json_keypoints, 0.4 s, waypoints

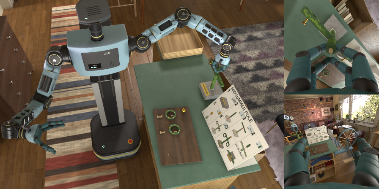R 514 -237 426, 33 94 -7, 93 -34 -11, 112, tips 19 -66 131, 19 66 131, -19 66 131, -19 -66 131. L 162 733 270, -4 -2 -100, 72 69 -4, 15, tips 19 14 130, 19 -16 130, -19 -7 129, -19 2 128. Base. Camera 1091 53 1444, -58 11 -81, 21 98 -1
{"right": {"points": [474.4, -349.9, 435.1, 452.8, -214.8, 433.3, 575.9, -259.4, 419.2], "thumb": [18.6, -65.8, 131.2], "index": [18.6, 65.7, 131.2], "middle": [-18.6, 65.7, 131.2], "ring": [-18.6, -65.7, 131.2]}, "left": {"points": [166.3, 736.1, 389.5, 174.1, 745.2, 268.9, 149.3, 721.2, 270.4], "thumb": [18.7, 14.4, 130.0], "index": [18.6, -16.4, 130.5], "middle": [-18.6, -7.5, 128.7], "ring": [-18.6, 2.0, 128.2]}, "base": [0.0, 0.0, 0.000]}

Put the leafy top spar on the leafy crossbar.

{"right": {"points": [474.5, -349.4, 435.2, 452.9, -214.2, 433.3, 576.0, -258.9, 419.1]}, "left": {"points": [148.5, 726.3, 388.5, 153.5, 725.0, 268.2, 134.4, 730.9, 269.0], "thumb": [18.6, -10.1, 117.3], "index": [18.6, 22.3, 104.7], "middle": [-18.6, 24.1, 105.8], "ring": [-18.6, -27.6, 104.3]}, "base": [0.0, 0.1, 0.000]}
